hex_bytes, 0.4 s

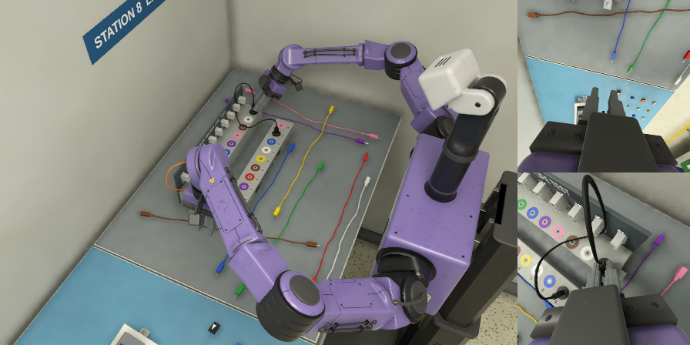R -8 1067 1201, -55 81 -20, -35 0 94, 11. L -126 917 609, -11 99 -7, 91 7 -40, 21. Base. Camera 1149, 0 76 65, 100 0 0

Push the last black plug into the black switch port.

8077F88038117FA807C77800800800800800800C77800800800
